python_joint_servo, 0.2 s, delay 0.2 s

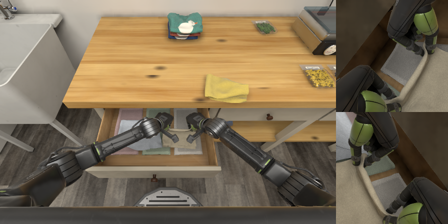R joints 19 28 -48 87 20 -41 15, 480 -118 609, 8 0 -100, 86 50 7, 0, tips 15 38 125, 17 53 126, 7 45 63, -10 43 56, -22 42 51. L joints 31 18 -67 81 9 -45 40, 480 4 610, 8 -1 -100, -87 49 -7, 0, tips 16 -39 125, 16 -54 126, 6 -45 63, -10 -43 56, -22 -42 51. Torso joints 370. Base. Head 0 56. Camera 105 0 1327, 55 0 -83, 0 -100 0
right.servo_j([0.331, 0.494, -0.836, 1.524, 0.358, -0.719, 0.265])
right.gripper.move(0.000)
right.move_thumb(0.015, 0.038, 0.125)
right.move_index(0.017, 0.053, 0.126)
right.move_middle(0.007, 0.045, 0.063)
right.move_ring(-0.010, 0.043, 0.056)
right.move_little(-0.022, 0.042, 0.051)
left.servo_j([0.541, 0.314, -1.178, 1.408, 0.150, -0.790, 0.694])
left.gripper.move(0.000)
left.move_thumb(0.016, -0.039, 0.125)
left.move_index(0.016, -0.054, 0.126)
left.move_middle(0.006, -0.045, 0.063)
left.move_ring(-0.010, -0.043, 0.056)
left.move_little(-0.022, -0.042, 0.051)
torso.move(0.370)
base.move(0.000, 0.000, 0.000)
head.move(-0.001, 0.977)

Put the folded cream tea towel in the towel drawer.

right.servo_j([0.290, 0.477, -0.810, 1.503, 0.256, -0.637, 0.278])
right.move_thumb(0.017, 0.060, 0.117)
right.move_index(0.020, 0.032, 0.117)
right.move_little(-0.021, 0.041, 0.051)
left.servo_j([0.495, 0.305, -1.155, 1.388, 0.003, -0.731, 0.739])
left.move_thumb(0.017, -0.061, 0.117)
left.move_index(0.020, -0.032, 0.117)
left.move_little(-0.021, -0.042, 0.051)
head.move(0.000, 0.977)
